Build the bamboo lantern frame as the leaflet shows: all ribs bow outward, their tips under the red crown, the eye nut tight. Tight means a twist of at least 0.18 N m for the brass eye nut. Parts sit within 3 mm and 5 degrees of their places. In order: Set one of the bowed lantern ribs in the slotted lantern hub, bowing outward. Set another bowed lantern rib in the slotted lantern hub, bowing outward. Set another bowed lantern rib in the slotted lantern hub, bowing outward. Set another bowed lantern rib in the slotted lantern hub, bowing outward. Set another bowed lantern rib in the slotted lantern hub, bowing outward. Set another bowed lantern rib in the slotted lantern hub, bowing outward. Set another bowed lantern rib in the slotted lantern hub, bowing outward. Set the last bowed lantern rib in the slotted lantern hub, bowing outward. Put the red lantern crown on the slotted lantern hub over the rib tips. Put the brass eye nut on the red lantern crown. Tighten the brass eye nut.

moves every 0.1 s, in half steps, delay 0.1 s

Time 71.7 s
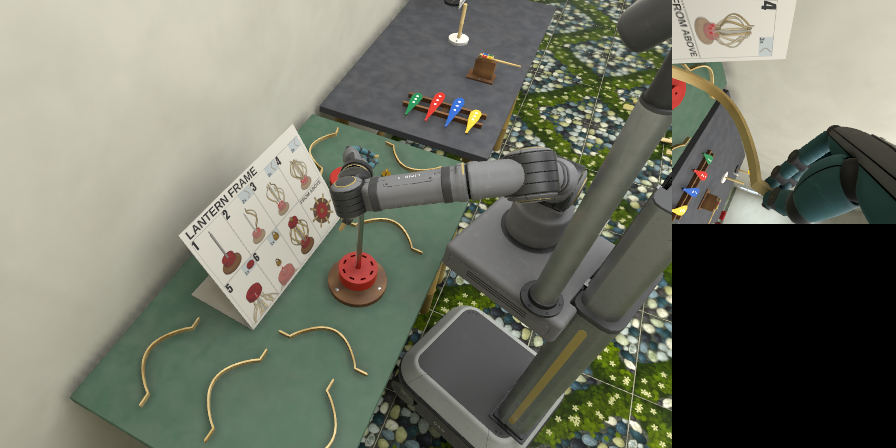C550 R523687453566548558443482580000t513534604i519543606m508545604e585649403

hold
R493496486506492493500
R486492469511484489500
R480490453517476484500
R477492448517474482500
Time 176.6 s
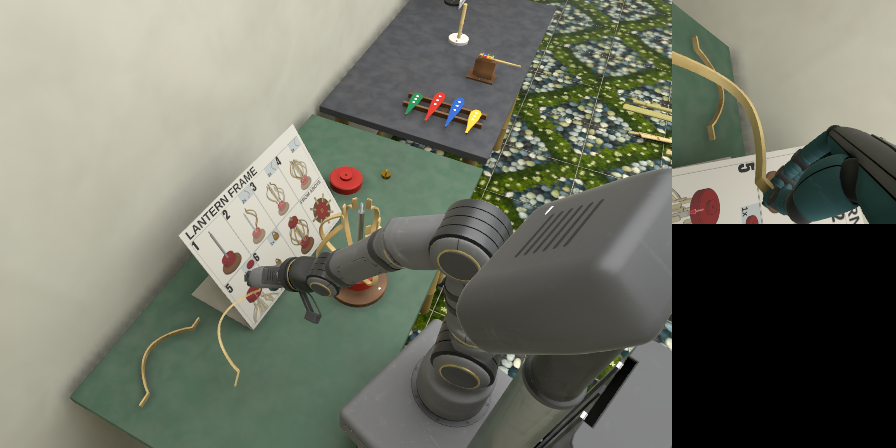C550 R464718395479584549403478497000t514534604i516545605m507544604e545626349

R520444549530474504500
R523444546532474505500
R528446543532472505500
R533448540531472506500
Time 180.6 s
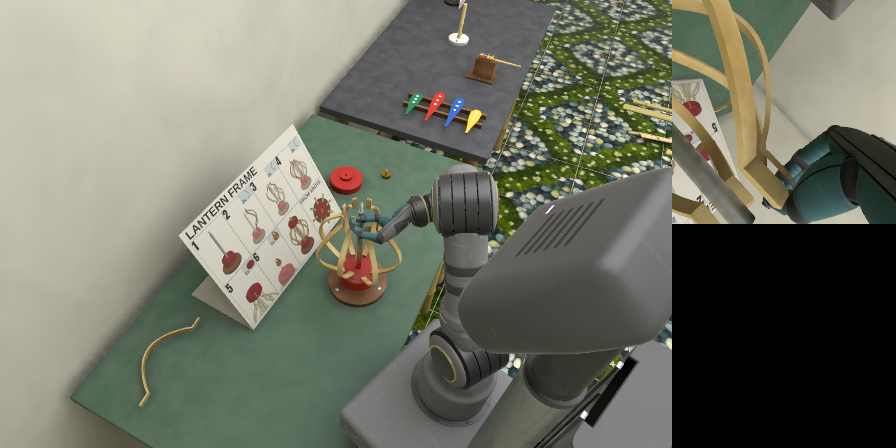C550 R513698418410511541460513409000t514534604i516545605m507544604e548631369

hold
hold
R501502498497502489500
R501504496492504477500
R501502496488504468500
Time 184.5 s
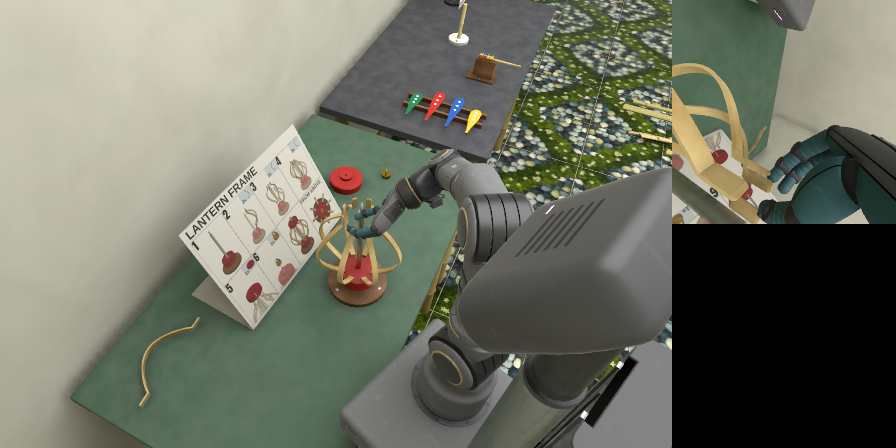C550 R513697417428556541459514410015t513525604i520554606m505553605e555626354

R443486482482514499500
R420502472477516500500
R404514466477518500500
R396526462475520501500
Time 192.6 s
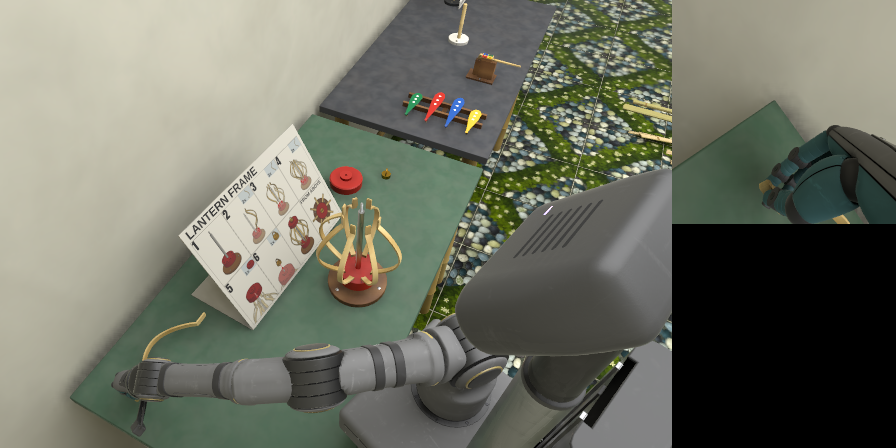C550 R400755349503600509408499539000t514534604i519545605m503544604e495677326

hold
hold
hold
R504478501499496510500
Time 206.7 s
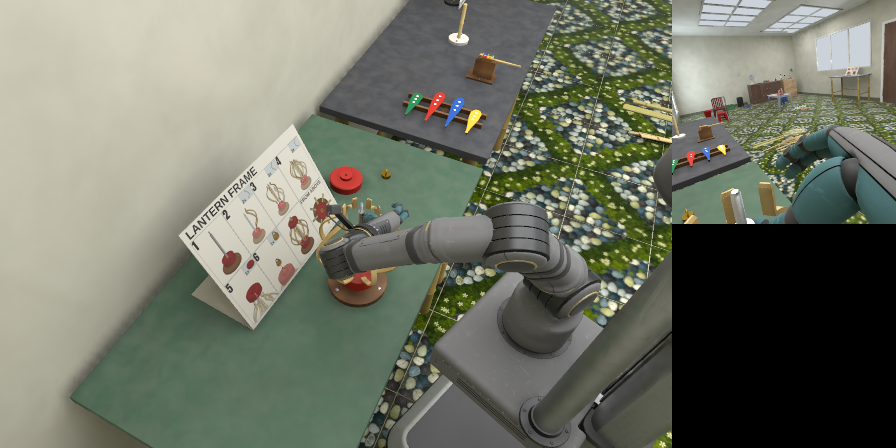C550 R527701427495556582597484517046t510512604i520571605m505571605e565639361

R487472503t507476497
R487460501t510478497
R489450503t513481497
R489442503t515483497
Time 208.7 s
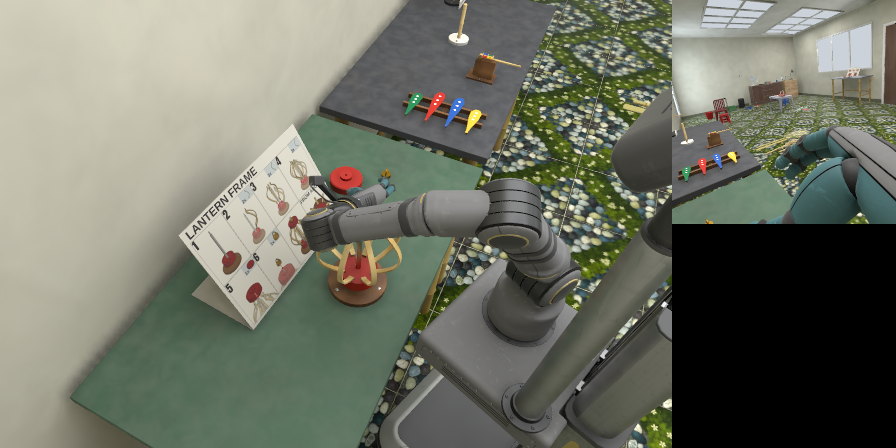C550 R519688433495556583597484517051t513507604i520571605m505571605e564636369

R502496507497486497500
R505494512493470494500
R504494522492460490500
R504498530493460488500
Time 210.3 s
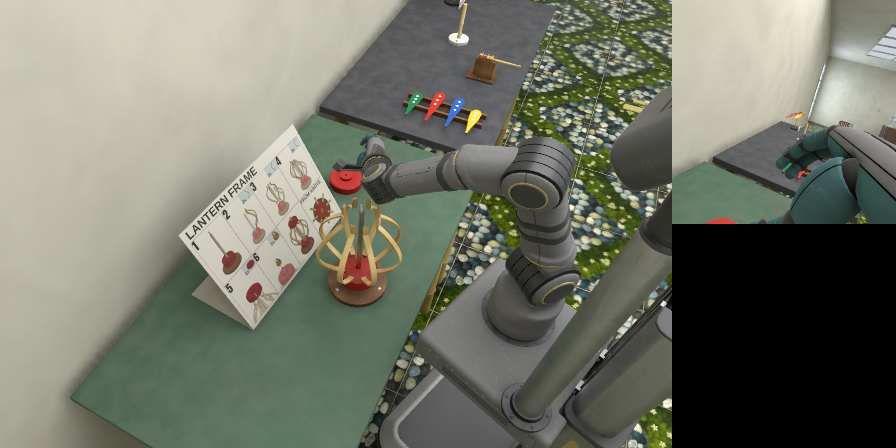C550 R516698469464578552541463583051t513507604i520571605m505571605e576629382

R488548584495468474500
R488550582493468473500
R489554580491468473500
R488556575490468475500
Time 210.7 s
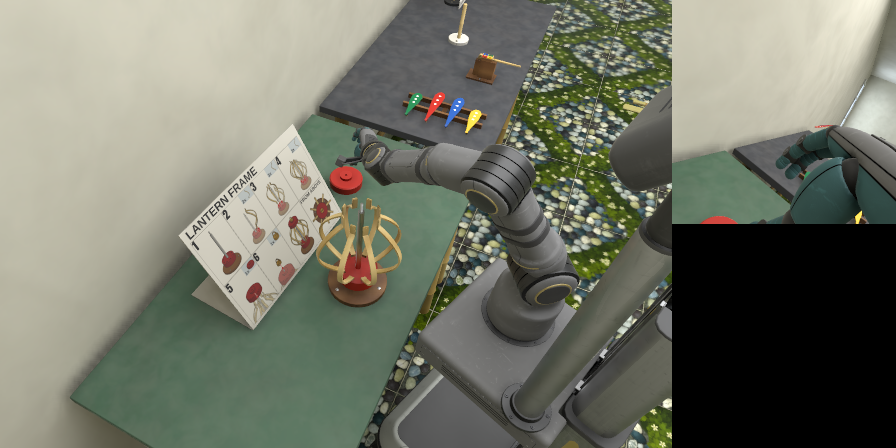C550 R514708484469585541516462591051t513507604i520571605m505571605e564634384

R487562571490468475500
R489564570490468475500
R490564566488468476500
R491562564487468478500
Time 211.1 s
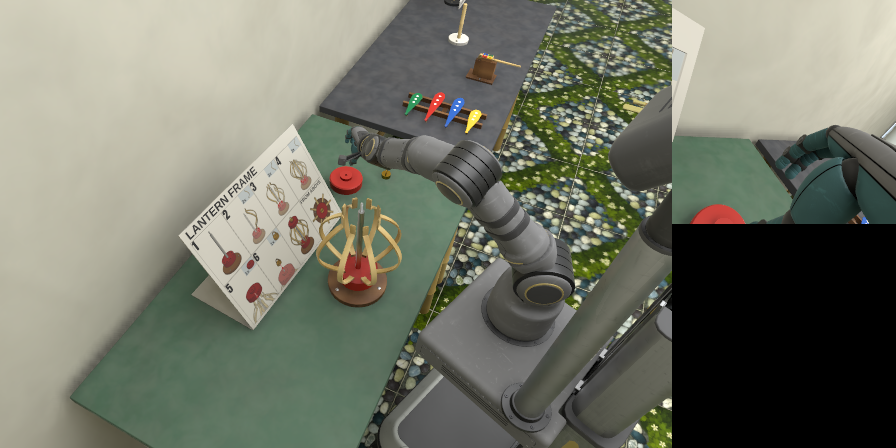C550 R512720496477593530491467594051t513507604i520571605m505571605e556642396

R490562559487466480500
R491560556487466480500
R493560550488466482500
R492560544488466482500
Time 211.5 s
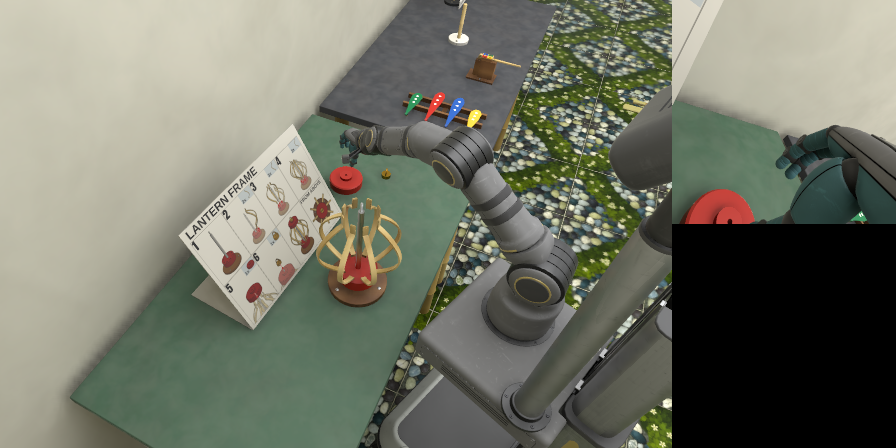C550 R511731506486597517467479592051t513507604i520571605m505571605e558649413

R494558538488464484500
R494556531485464486500
R498550524487466488500
R497544518489468489500
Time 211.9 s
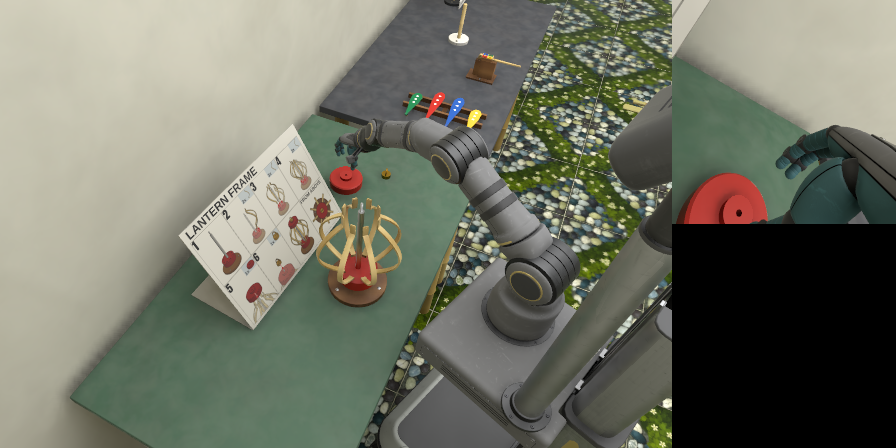C550 R510742512494600507445491583051t513507604i520571605m505571605e560659426

R499536510490474491500
R500528506491480494500
R499516502495488496500
hold
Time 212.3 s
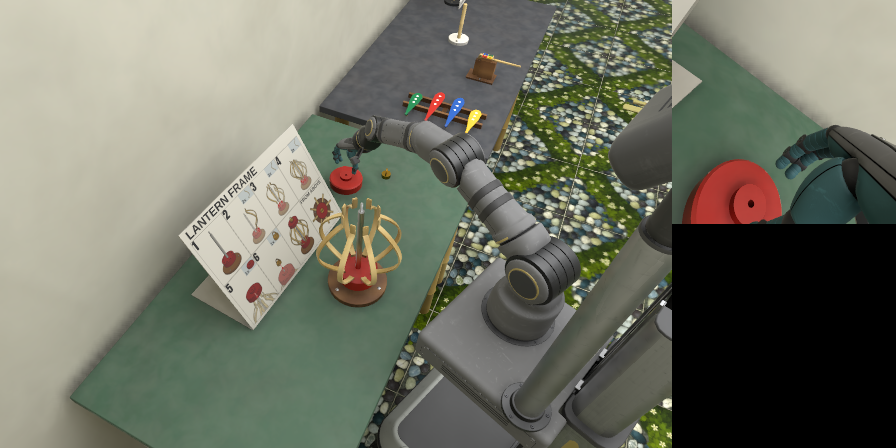C550 R510749514500600500432500574051t513507604i520571605m505571605e562669433

R500500500500498500500
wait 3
R500500500
R499500498
hold
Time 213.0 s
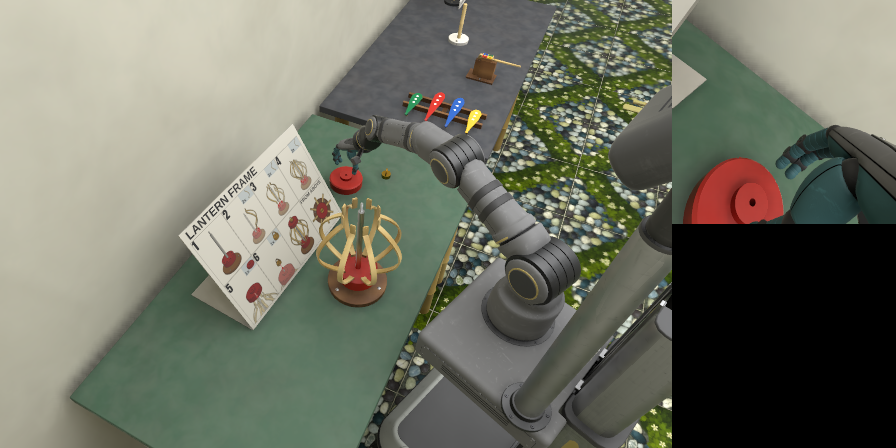C550 R510750514500600500431501572051t513507604i520571605m505571605e563670433

R499500498
hold
hold
R500512500
R502526501
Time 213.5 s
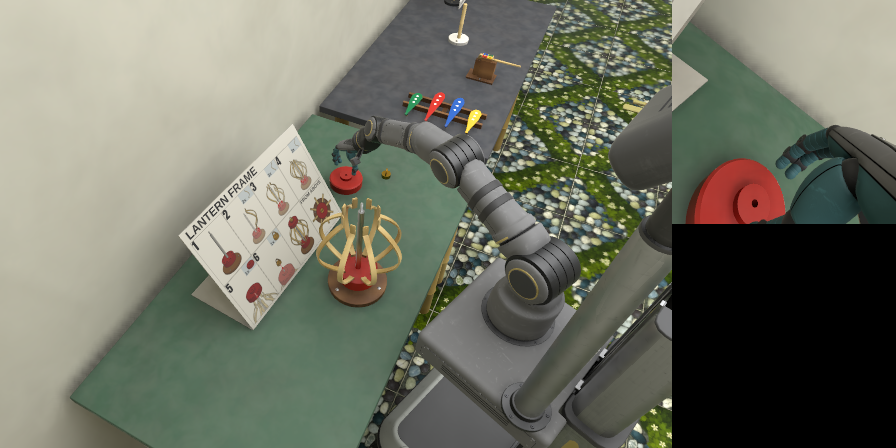C550 R510750514500600500431501572051t513507604i520571605m505571605e563670433

R502534501502500501500
R502534501
R502528499
R502520501
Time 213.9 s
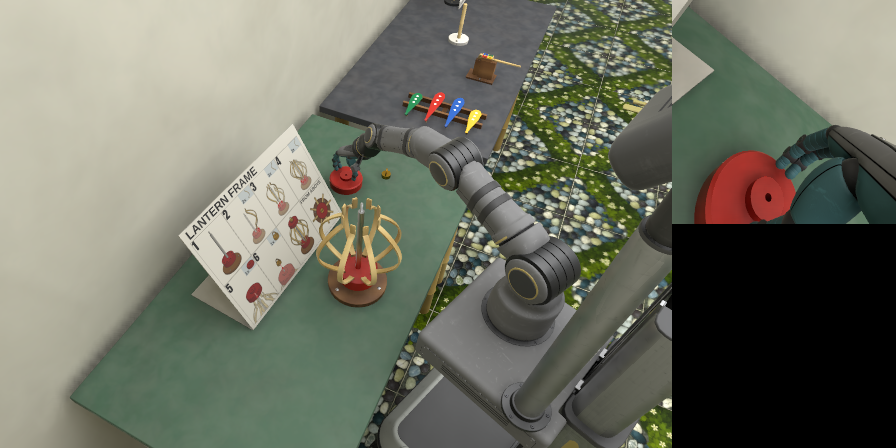C550 R510756514500600500431500572051t513507604i520571605m505571605e563673434

R502512499
R500504500
hold
hold
Rt500503500i500497500m500497500
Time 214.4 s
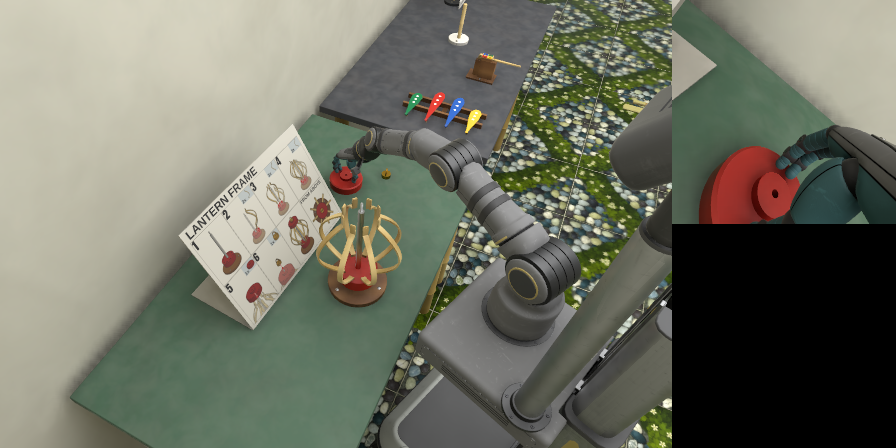C550 R510758514500600501431499572051t513507604i520571605m505571605e563674435

Rt500506500i500495500m500495500
hold
Rt500505500i500495500m500495500
Rt500505500i500495500m500495500
Rm500495500
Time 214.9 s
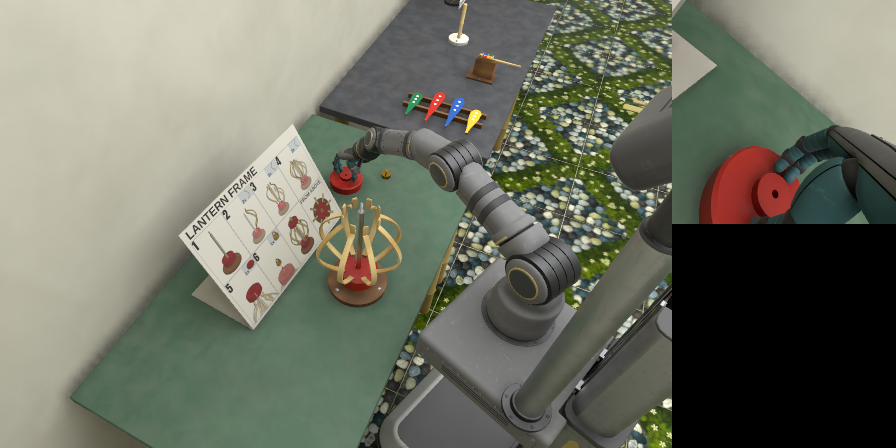C550 R510758513500600501431500572042t513511604i520566605m505566605e563674435

Rt500504500i500495500m500495500
Rt500504500i500495500m500495500
Rt500504500i500495500m500495500
Rt500505500i500495500m500495500
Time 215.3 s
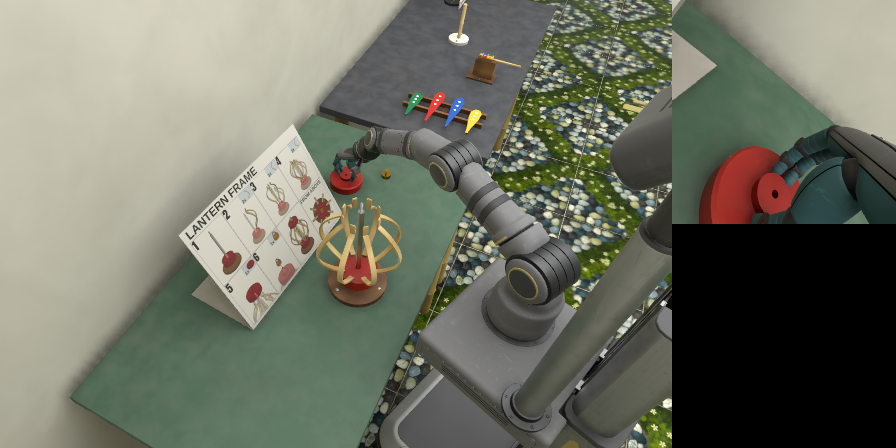C550 R510757514500600500431500573034t513514604i520562605m505560605e563674435

Ri500495500m500501500
Rt500505500i500499500
Rt500507499i500496499m500496499
Rt501514497i499492498m500491498
Rt502520494i499488497m500488496
hold
Rt502520494i499489497m500489496
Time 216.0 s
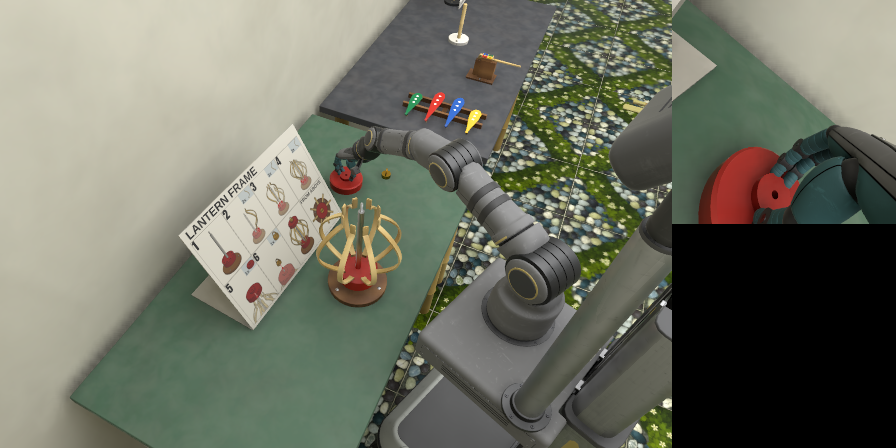C550 R510758514500600501431500572027t513518604i520558605m505558605e563674435

hold
hold
Rt503520495
hold
Rm499490497
hold
Rt502520495
Rm500490497
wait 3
R502496501
R502486501
R502472501
R500460500
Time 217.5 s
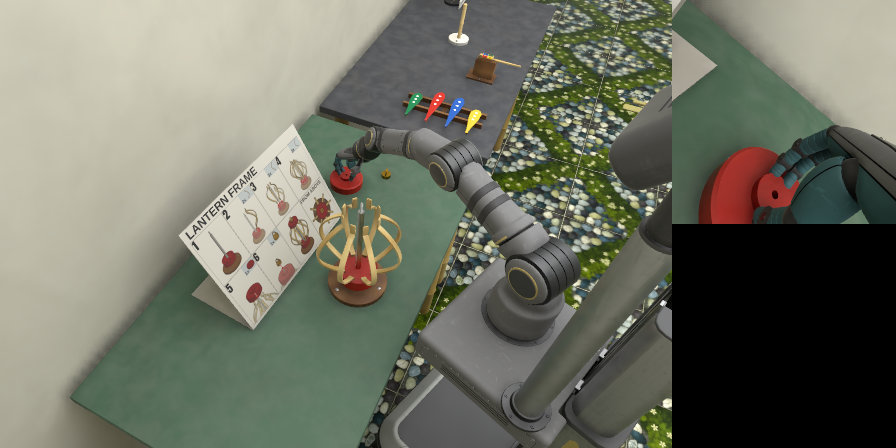C550 R510757514500600500431500572027t514519604i521558605m505558605e563674435

R500454500
R500454500
R500468500
hold
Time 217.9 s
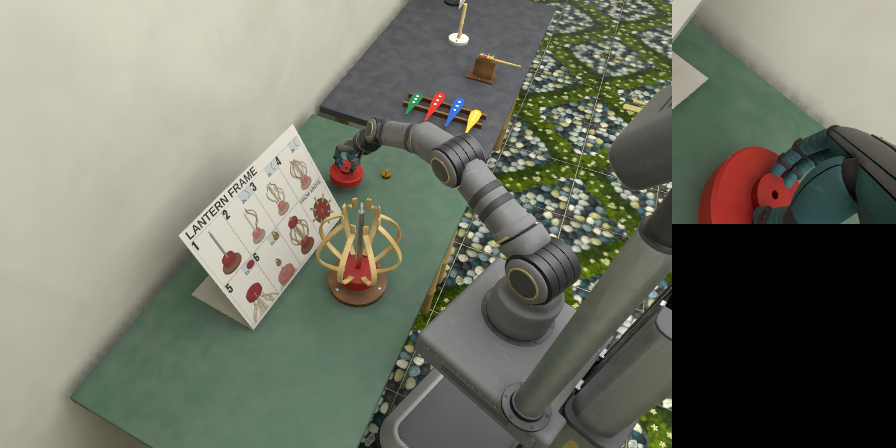C550 R510749514500600501431500572026t514519604i521558605m505558605e563669433

hold
hold
R501478498504500499500
R502456494510498501500
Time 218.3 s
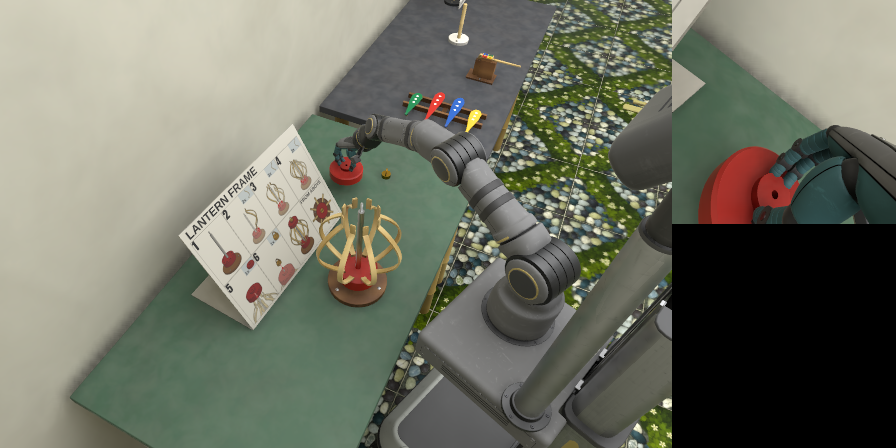C550 R510747513500600500431500572026t514519604i521558605m505558605e563668433

R500430485516496500500
R500416477520496501500e508424456
R499402465522494502500
R502396455522494502500
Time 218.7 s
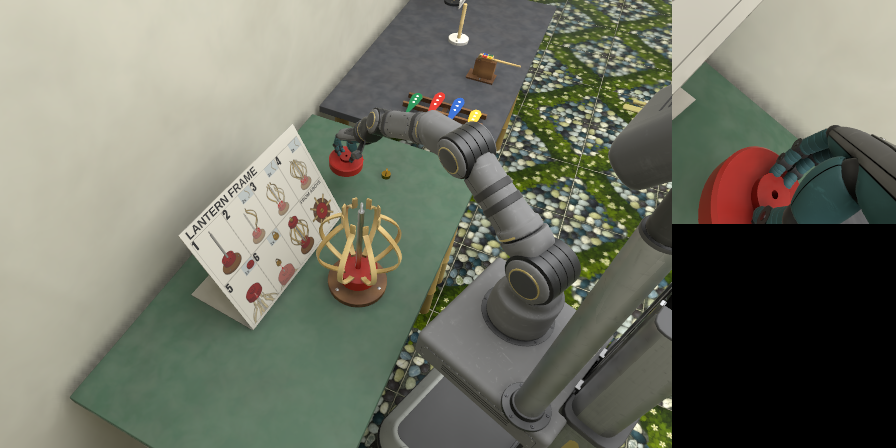C550 R510735511499599512430491571026t514519604i521558605m505558605e564658428

R501394444520492501500
R500396438520490503500
R500398432517490505500
R503400428515490506500
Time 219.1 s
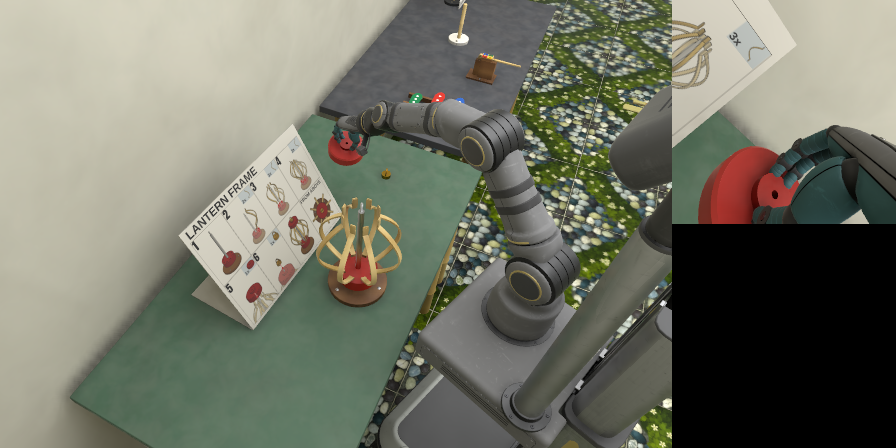C550 R510715501496597525426480565026t514519604i521558605m505558605e570642416

R504404424515488506500
R503406422513486506500
R503410422513486506500
R504412418511484507500
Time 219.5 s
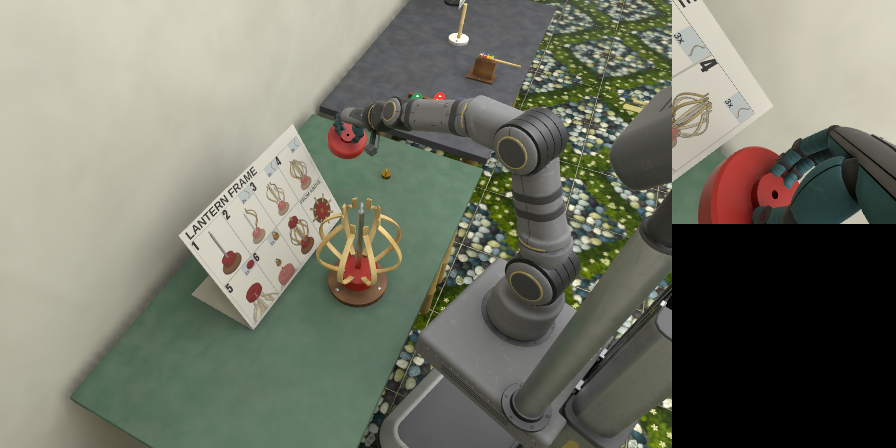C550 R510697487490593534423471556026t514519604i521558605m505558605e580631403

R506414417510482509500
R508416415508478508500
R510422411506474508500
R511430408504468507500
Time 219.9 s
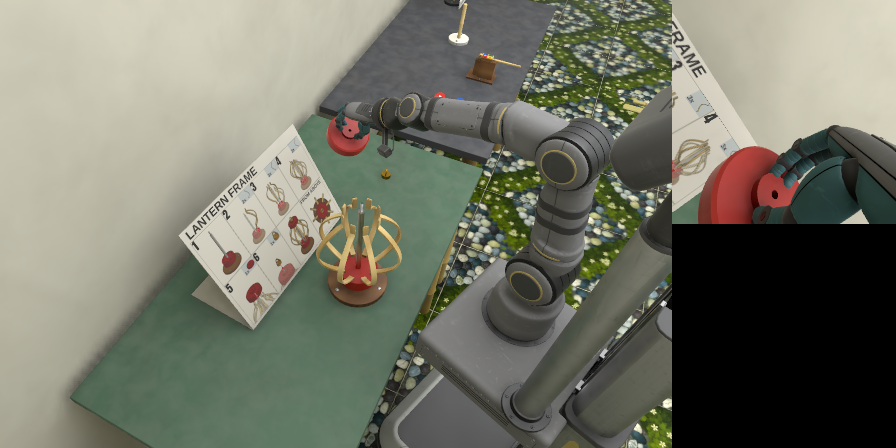C550 R511681471481590539418463544026t514519604i521558605m505558605e591626389

R513444406500462506500
R516462411497458503500
R515482415495458496500
R512500418492460492500
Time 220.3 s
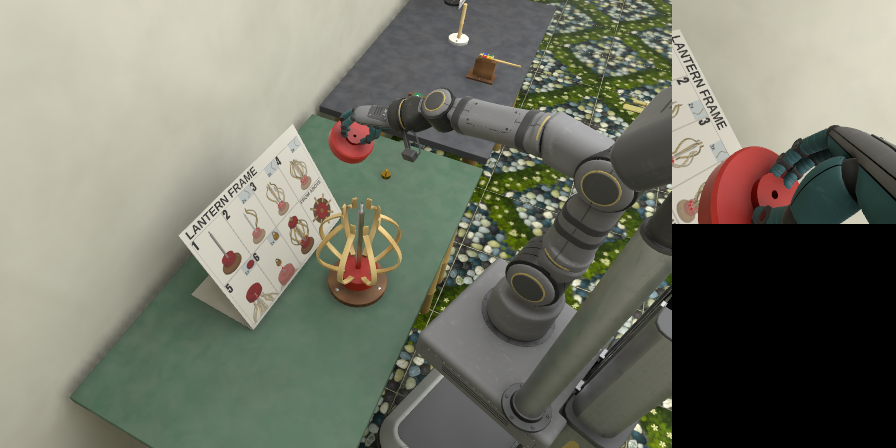C550 R513672454469589534411460524026t514519604i521558605m505558605e602625378

R509512422490462485500
R507516427486462482500
R504518433486464475500
R503518436485468473500
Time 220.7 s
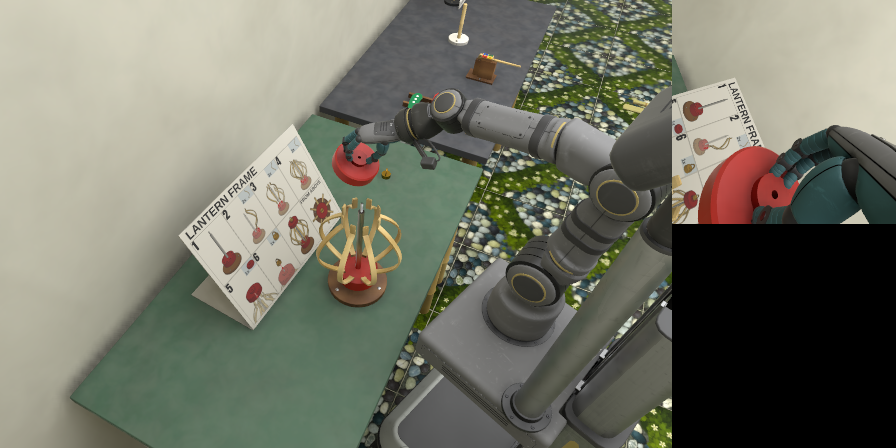C550 R515674439471593521405469504026t514519604i521558605m505558605e607626374

R500518446485470471500
R499518456483472471500
R498514468485476471500
R498512479486478474500
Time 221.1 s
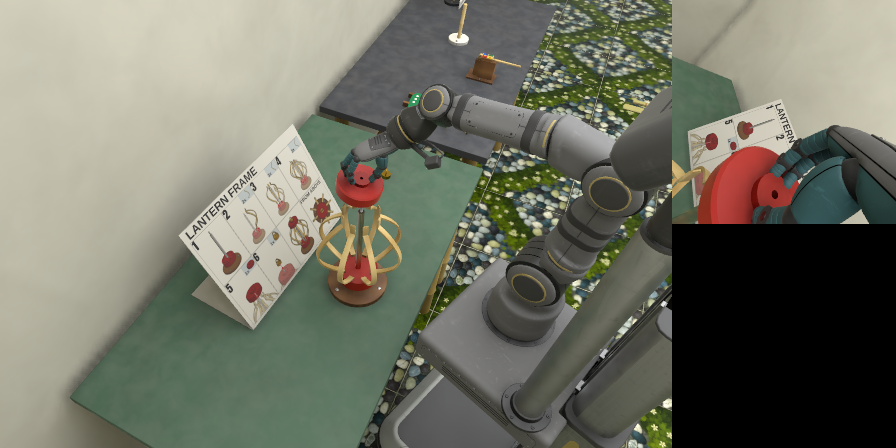C550 R516677428486599508402487487026t514519604i521558605m505558605e604625376

R497508489487482478500
R497506495490486483500
R498504499495492488500
hold
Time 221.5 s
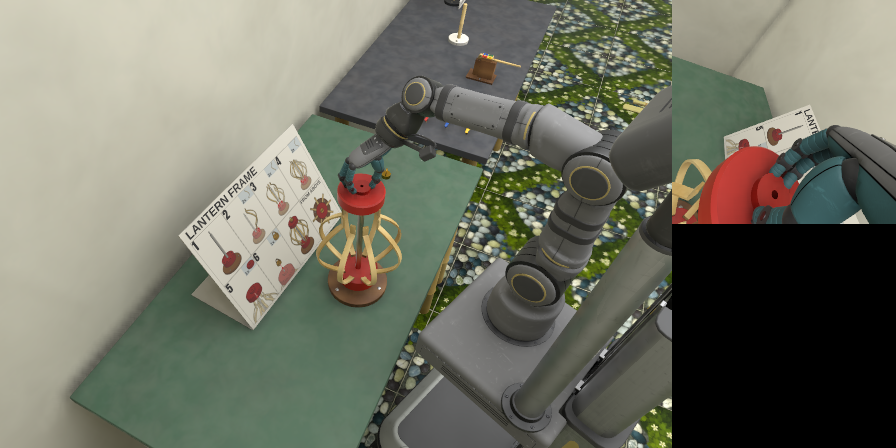C550 R515679425499600500403499477026t514519604i521558605m505558605e598625381

hold
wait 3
R501498504
hold
hold
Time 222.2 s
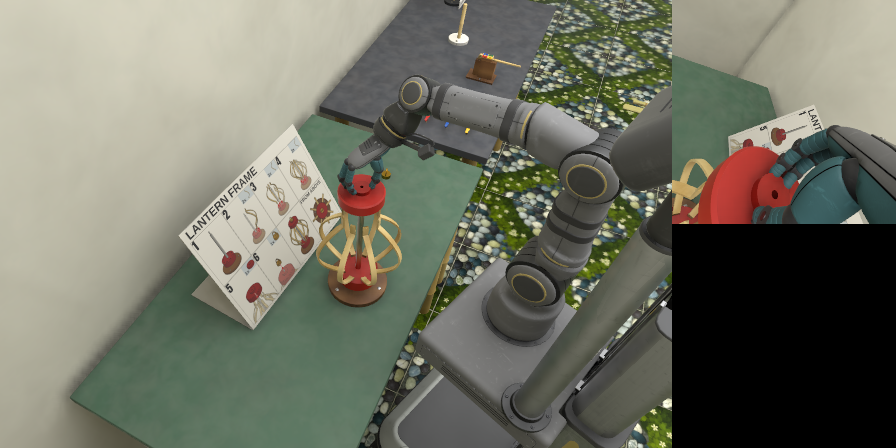C550 R515679425500600500403500476026t514519604i521558605m505558605e597625382

hold
R502508501
R504516501501500502500
R504524501
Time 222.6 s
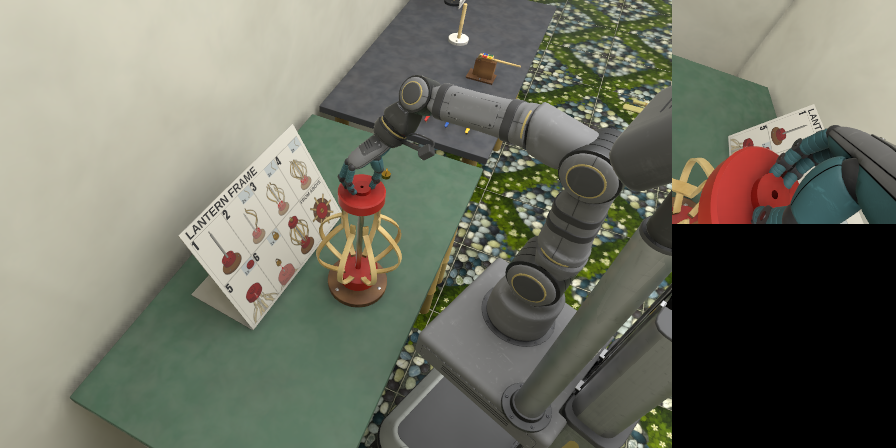C550 R516680425500600500403500476026t514519604i521558605m505558605e597625382

R504530501
R502532501502500501500
R499530502
R499526502
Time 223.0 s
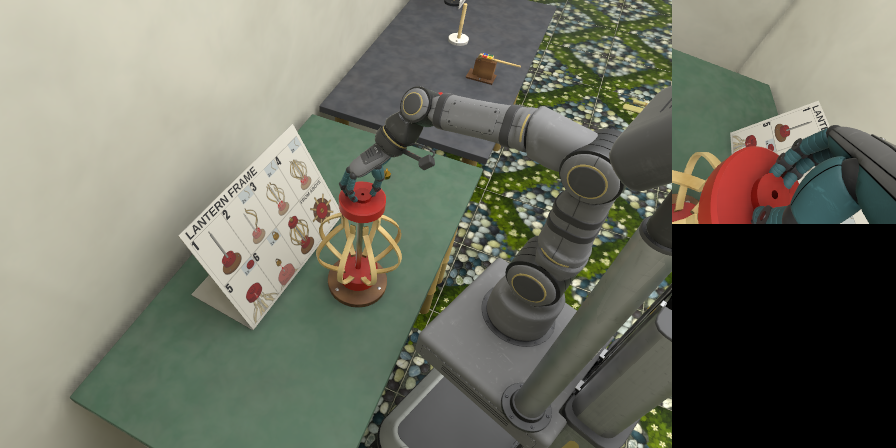C550 R516686425499600501403499476026t514519604i521558605m505558605e598625382

R499524502
R500524500
R500524500
R500520500
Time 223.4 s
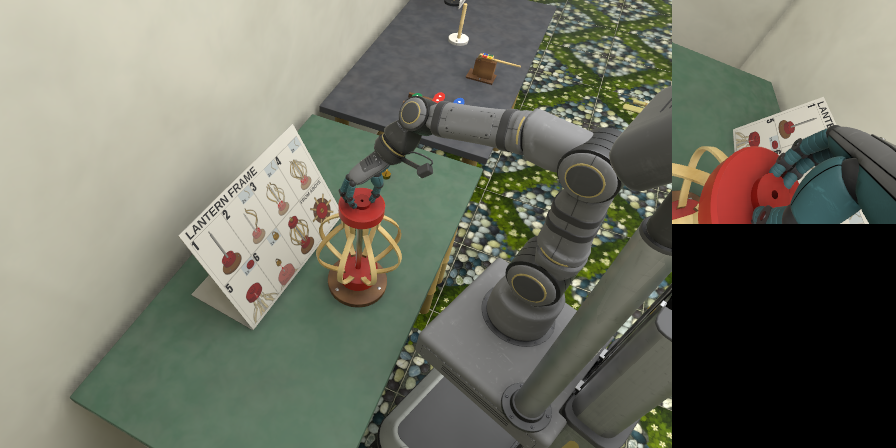C550 R516690425499600502403499476026t514519604i521558605m505558605e597625383

R501518502
R501514502
R499510502
hold
